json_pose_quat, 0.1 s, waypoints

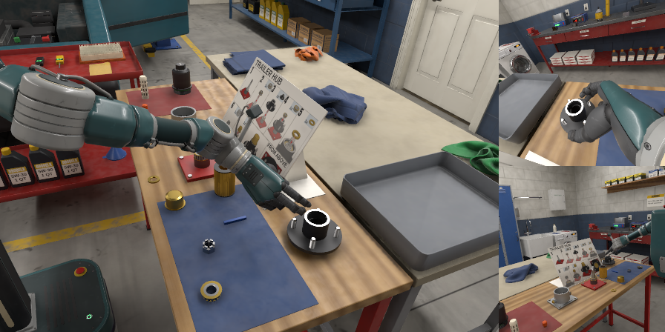R 641 -523 122, 74 -7 -66, -10 -100 -1, 74, tips 15 2 124, 24 91 125, 6 91 125, -10 40 66, -21 39 60. Base. Camera 237 -1024 633, 41 71 -57, 88 -47 4
{"arm": {"position": [0.641, -0.523, 0.122], "rotation": [0.018, 0.911, -0.046, 0.409], "gripper": 0.074, "thumb": [0.015, 0.002, 0.124], "index": [0.024, 0.091, 0.125], "middle": [0.006, 0.091, 0.125], "ring": [-0.010, 0.040, 0.066], "little": [-0.021, 0.039, 0.060]}, "base": [0.000, 0.000, 0.000]}

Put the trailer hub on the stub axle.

{"arm": {"position": [0.653, -0.553, 0.108], "rotation": [0.032, 0.895, -0.071, 0.439], "ring": [-0.010, 0.040, 0.065], "little": [-0.021, 0.040, 0.059]}}
